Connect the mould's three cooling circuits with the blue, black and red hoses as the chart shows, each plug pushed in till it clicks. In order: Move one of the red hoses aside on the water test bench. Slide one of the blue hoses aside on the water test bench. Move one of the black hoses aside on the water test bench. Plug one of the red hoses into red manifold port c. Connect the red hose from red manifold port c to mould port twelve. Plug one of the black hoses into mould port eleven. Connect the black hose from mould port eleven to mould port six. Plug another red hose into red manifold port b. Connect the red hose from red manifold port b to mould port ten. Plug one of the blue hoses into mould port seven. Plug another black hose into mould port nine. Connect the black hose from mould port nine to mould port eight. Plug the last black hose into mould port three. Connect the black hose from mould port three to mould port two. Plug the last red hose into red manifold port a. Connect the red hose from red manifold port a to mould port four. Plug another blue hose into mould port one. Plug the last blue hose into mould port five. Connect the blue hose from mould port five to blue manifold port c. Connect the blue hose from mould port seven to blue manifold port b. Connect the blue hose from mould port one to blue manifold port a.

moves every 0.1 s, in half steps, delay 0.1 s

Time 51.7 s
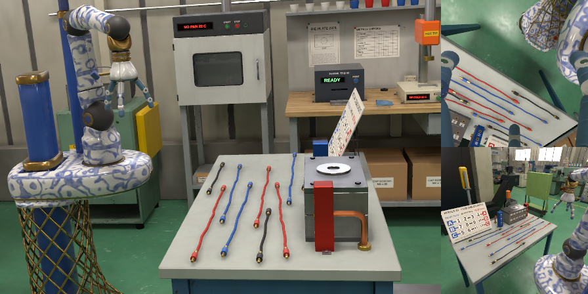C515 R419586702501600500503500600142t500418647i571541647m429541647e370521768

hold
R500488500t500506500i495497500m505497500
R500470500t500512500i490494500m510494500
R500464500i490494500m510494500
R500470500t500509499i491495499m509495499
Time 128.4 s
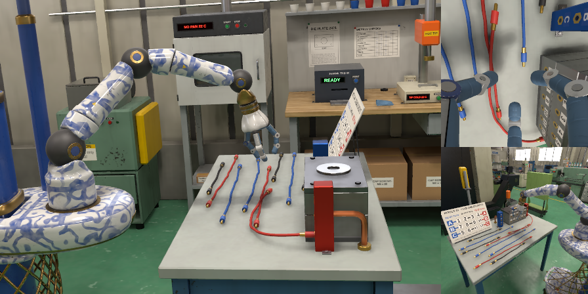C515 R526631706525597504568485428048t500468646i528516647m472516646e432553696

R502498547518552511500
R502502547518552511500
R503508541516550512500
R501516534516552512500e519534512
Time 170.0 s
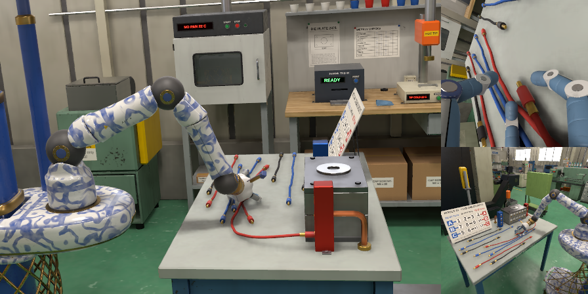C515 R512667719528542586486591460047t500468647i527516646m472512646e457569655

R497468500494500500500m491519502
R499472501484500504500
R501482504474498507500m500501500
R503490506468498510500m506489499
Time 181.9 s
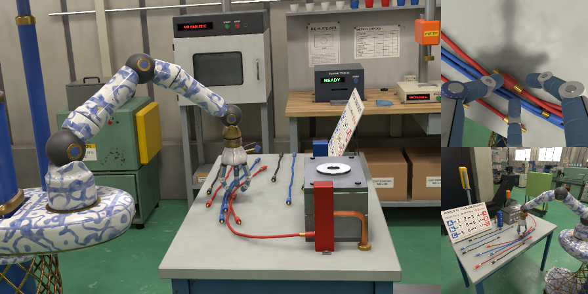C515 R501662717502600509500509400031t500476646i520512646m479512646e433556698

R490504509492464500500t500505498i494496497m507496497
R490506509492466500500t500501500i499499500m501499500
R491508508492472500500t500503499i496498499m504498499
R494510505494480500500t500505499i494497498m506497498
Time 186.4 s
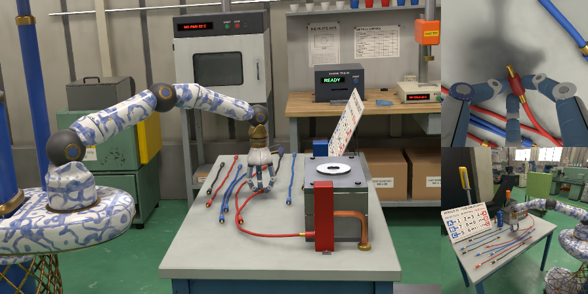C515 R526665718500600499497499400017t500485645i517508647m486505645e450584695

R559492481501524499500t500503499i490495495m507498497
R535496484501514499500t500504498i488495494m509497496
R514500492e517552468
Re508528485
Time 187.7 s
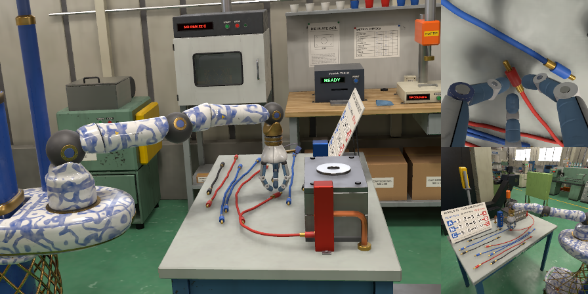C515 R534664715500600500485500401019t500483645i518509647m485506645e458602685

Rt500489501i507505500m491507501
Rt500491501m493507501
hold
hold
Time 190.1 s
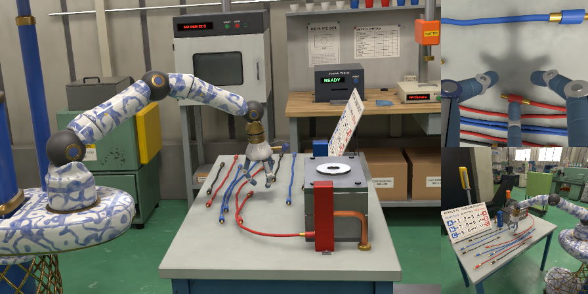C515 R525660720511599513437517424047t500468647i527516647m473516647e443570697

R486500499500494500500
R470500500500486500500
R456498500500480500500
R446498501500474500500
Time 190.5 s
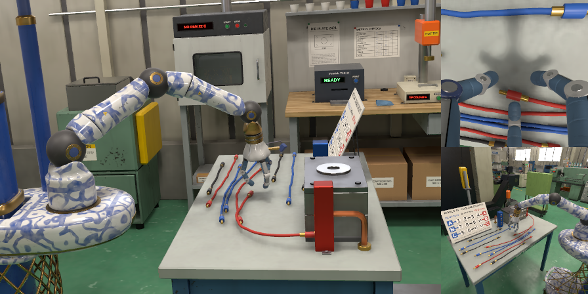C515 R520660720510598514442517420047t500468647i527516647m473516647e440564697

R448500502500474500500
R455500501500478500500
R467500500499484501500
R476498500499490501500
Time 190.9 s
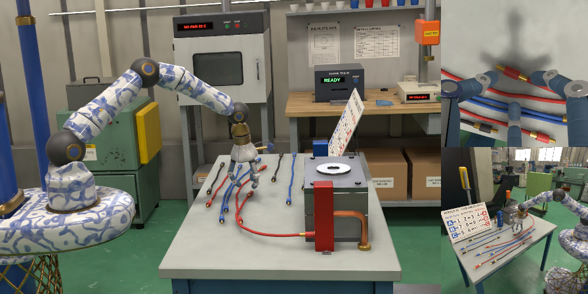C515 R510660720508598516457518411047t500468647i527516647m473516647e435557696

hold
R496500498
hold
hold
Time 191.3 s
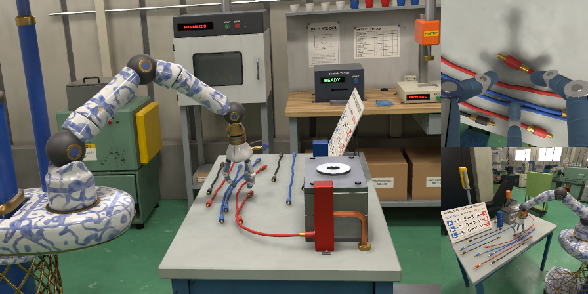C515 R508660720508598515460517410047t500468647i527516647m473516647e434556696

R510510499501494501500
R518522499501488501500
R521530499500488500500
R517532501500490500500
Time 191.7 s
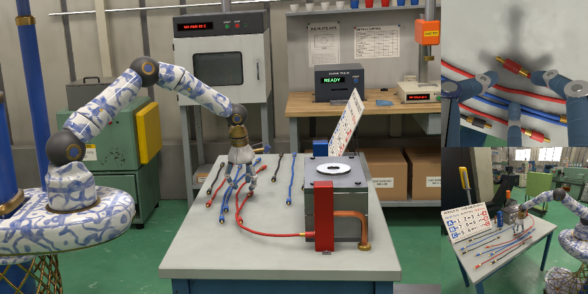C515 R510663720506599516465517408047t500468647i527516647m473516647e438561695

R510526502
R504518499501498499500
R500508500501498499500
hold
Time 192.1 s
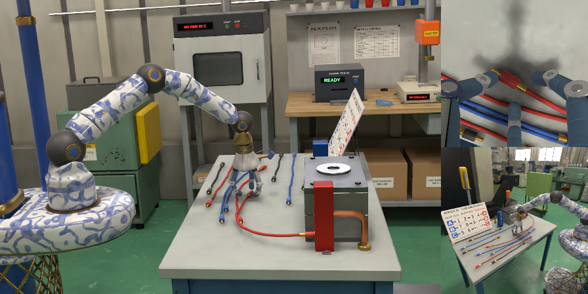C515 R512668720505598517469518407047t500468647i527516647m473516647e441564695

hold
hold
hold
R500506500
R500512500
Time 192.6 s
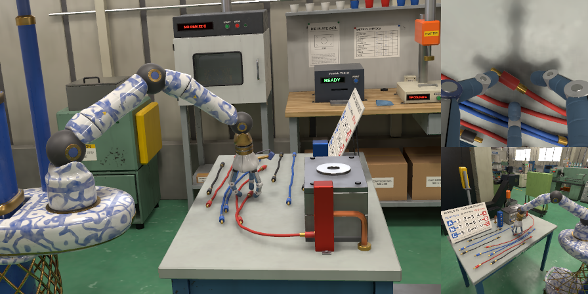C515 R512669721505598517469518407047t500468647i527516647m473516647e441564695

R500510500
R499508499
hold
hold
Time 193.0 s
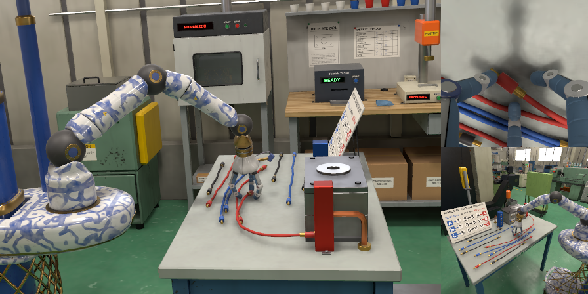C515 R512670721506598517469518407048t500467647i527516647m473516647e441565695

hold
R499506499t500502500
hold
R499508499t500503499
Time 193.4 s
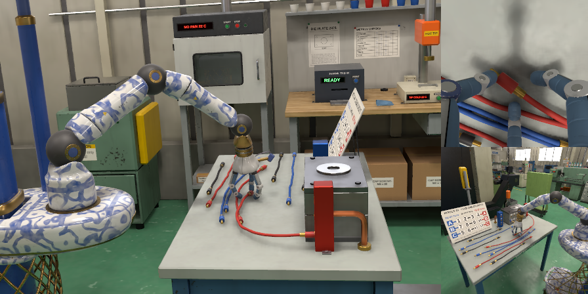C515 R512670721506598517469518407048t500467647i528516647m473516646e441565695

hold
hold
R500506500t500502500m499501500
Ri501502500
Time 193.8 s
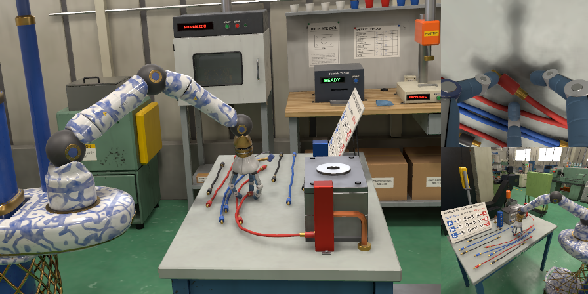C515 R512670721506598517469518407046t500469646i527515646m473515646e441565695

hold
Rm499501501
hold
Rt500500501m499501501
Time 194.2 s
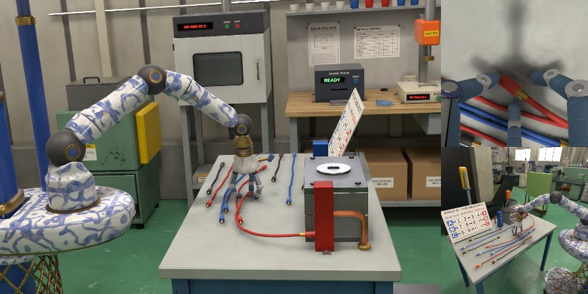C515 R512670721506598517469518407046t500470646i528516646m473516646e441565695

Rt500502501i499500501m501500501
R500506497503500500500t500507501i494497501m506497501
R500506497504500499500t500499500i491495501m510495501
R500508497504502499500t500499499i490494500m511494500
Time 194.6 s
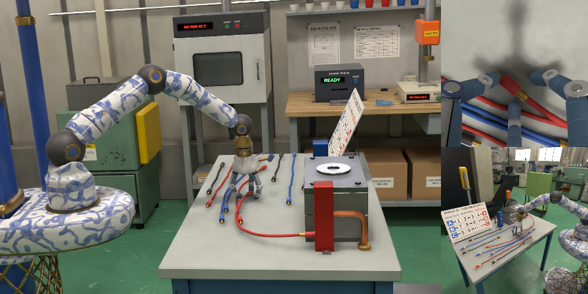C515 R512670720506598519469520407039t500472647i524514647m477513647e441564694

R499508499504502499500i489494500m511494500
R500506500507500499500i489494500m510494500
R500506500507500499500t500503500i498500499m502499499
R500506500506500497500t500507499i497499497m504498497
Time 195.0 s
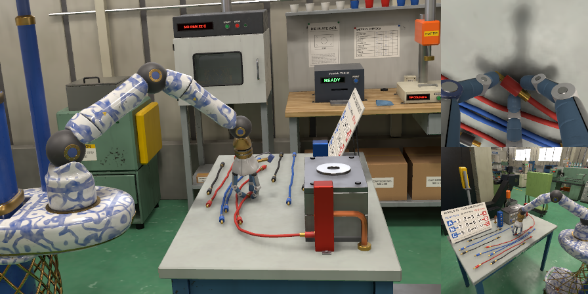C515 R512670720507597523469524408026t500470646i515507647m486507647e442563692

R500506500506500497500t500508498i495498495m506498495
R499504499506500500500t500510498i492496496m509496496
R499502499507500499500t500509497i491496496m509496496
R500502497510500496500
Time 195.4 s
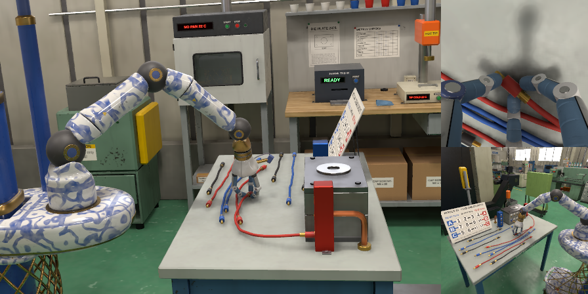C515 R512670720509596528470529409022t500474646i515508645m487507645e443562690

R499502496514500495500
R499500496521500494500
R497500494529500493500
R497500494530500491500
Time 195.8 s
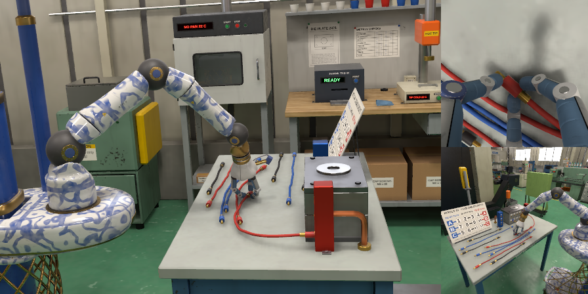C515 R512670720513590542471544415022t500475646i515507645m487507645e445558680

R497498494533500489500
R497500494534500490500
R497500494536500489500
R497500494536500489500
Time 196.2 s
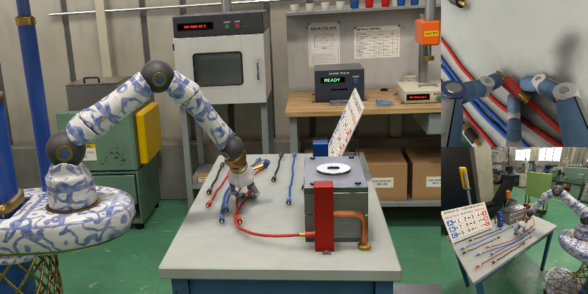C515 R511670719520576562476565428019t500477645i515507645m487506645e451559661

R497500494536500489500t500505499m509497496
R499498496536500489500i491497497
R499498496536500489500
R500498497532500490500t500502499i490497496m509498496
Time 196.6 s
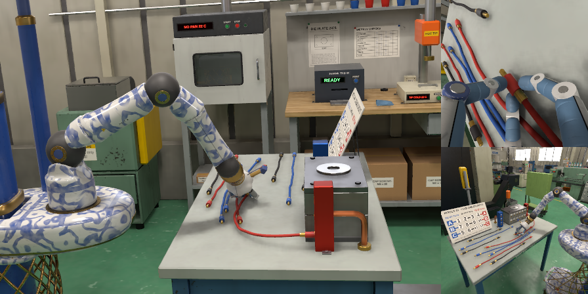C515 R511669719526557578482582446016t500481644i515506645m487504645e455568642

R500498497526500490500t500502499i489497496m510498496
R500498497519500494500
R500498497513500496500t500502500
hold
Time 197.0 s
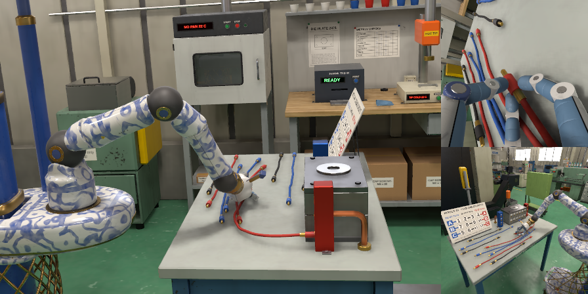C515 R511668718528544585486590459014t500483643i514505645m487504645e457574635

Ri489497495
R500500500501500499500m511497496
Ri489496495
Rt500502499
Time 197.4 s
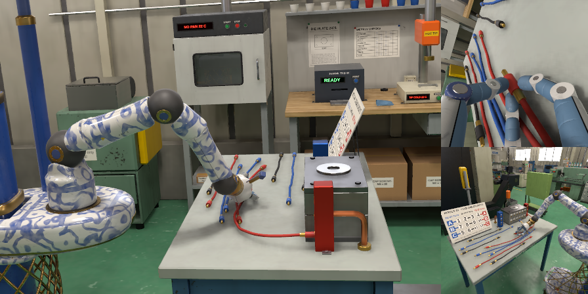C515 R511668718528543586487590460014t500483644i514505646m487503646e457575635

hold
Rt500498500i495500497m505501497
Rt500490502i505506500m494507500
Rt500485503i512510501m486512501
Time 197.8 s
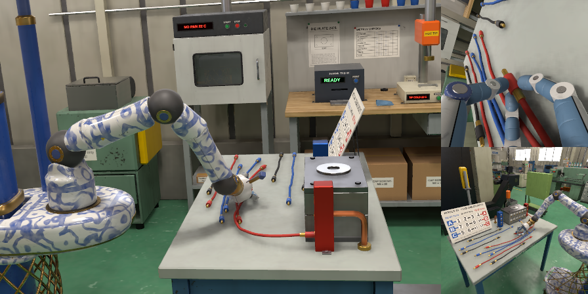C515 R511668718528543586487590460017t500481644i515506645m486504645e457575635

Ri514511501m485513501
Rm485513501
Ri505503500m487513501
Rm489513501
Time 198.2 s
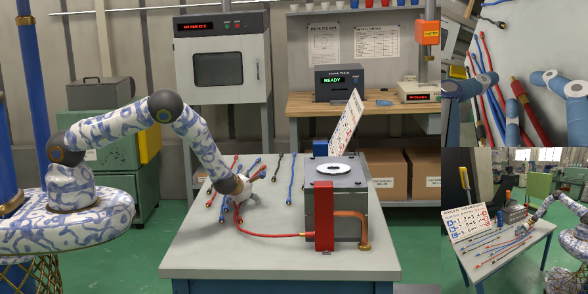C515 R512668718528542586486591460044t500468647i528516646m475510645e457575635

Rm490513502
Rm491513502
Rm492514502
Rm493514502
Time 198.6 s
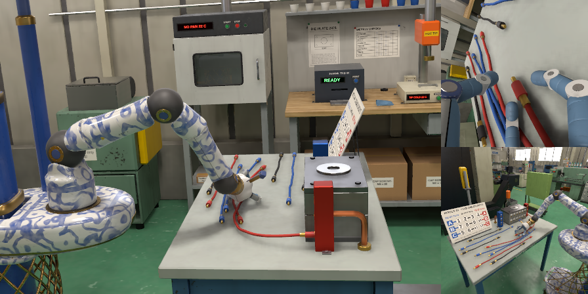C515 R512667718528543586486590460047t500468647i528516646m471512645e457575635

R497502500m493515502
R497484500499500499500m494515502
R497468500497500500500m494515502
R499470501486500502500m497509501
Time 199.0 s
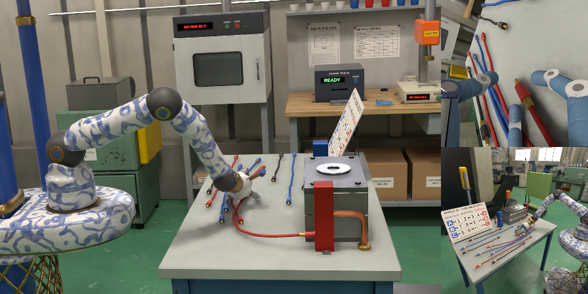C515 R511664718528544585485590459054t500468647i528516646m467525648e455571635

R497480503474500507500m503496500
R496488504468500510500m506490499
R497492506467500511500m506489499
R497494506464500511500m504493499
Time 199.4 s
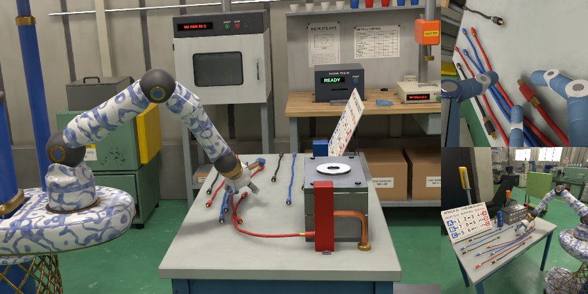C515 R510662719524562574479578441050t500468647i528516646m470519647e451559647

R497494506464500511500
R497494506464500511500
R497494506463500513500
R497494506463500513500
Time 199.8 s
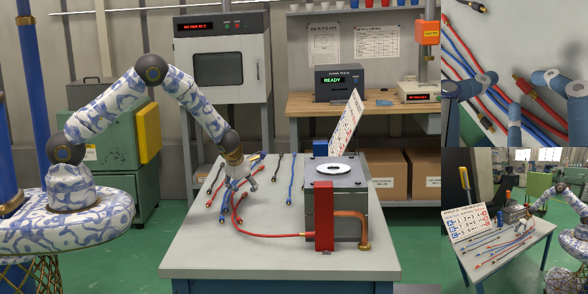C515 R509661720518581555474558423048t500468647i528516646m472516647e445552666

R497494506464500511500
R497494506463500510500
R497494506463502510500
R497496506467502511500
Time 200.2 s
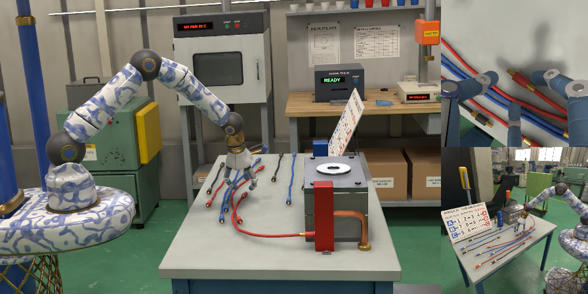C515 R508660720511594532470534411048t500468647i528516646m472516647e439552683

R498498504473500509500
R500500503479500506500
R499498501487500504500
R499500501493500501500
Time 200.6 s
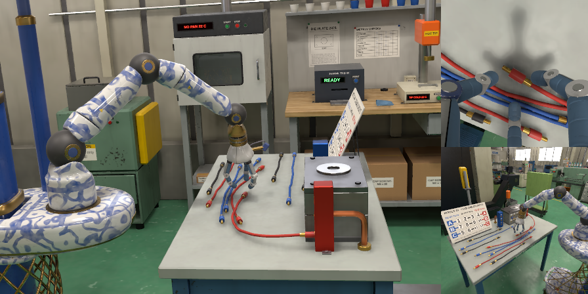C515 R508660721506598518468519407048t500468647i528516646m472516647e437556692

R500500500
hold
hold
R499502499507498499500t500501500i499500500m502499499
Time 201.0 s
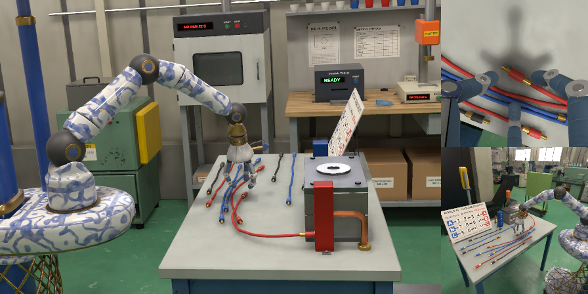C515 R508660721506598516468517407048t500468647i528516646m472516647e437556692

R497506494513498496500t500505499i495497499m507496498
R498508489519498494500t500501500i499500500m502499500
R498508489524498494500t500504499i495497499m505497499
R499508487527498494500t500498501i501501501m498501501
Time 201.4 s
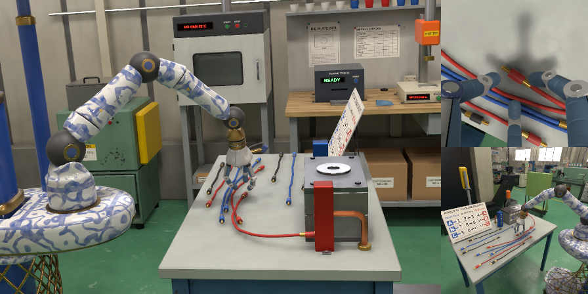C515 R508661719509595529470531410042t500471646i525515646m476514646e439553685

R499512487527498491500
R499516490523498492500
R499518493517498495500t500499500
R499518496
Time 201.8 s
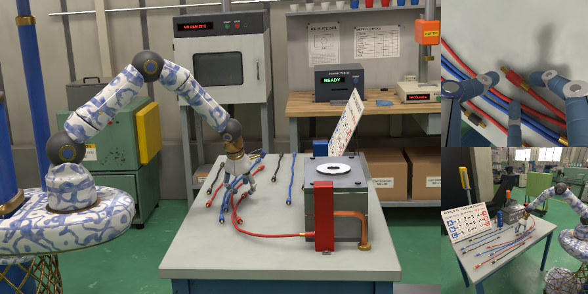C515 R508665718514589544474546415044t500469647i526515647m474515647e443552673

R499516499
R499510499
hold
R500500500
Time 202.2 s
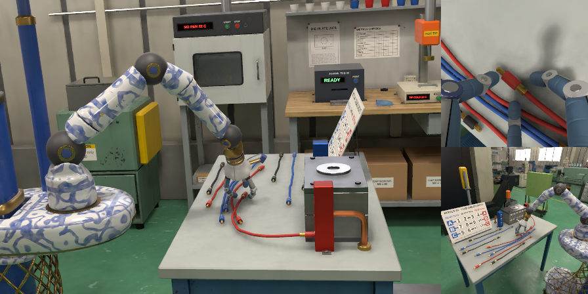C515 R508667717514588545474547416044t500469647i526515647m474515647e444554672

hold
hold
hold
R500502500
R500506500
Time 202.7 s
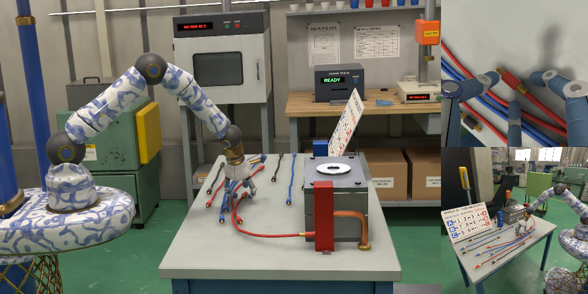C515 R508667717514588545474547416044t500469647i526515647m474515647e444554672

R500508500
hold
R500502500
R499502499
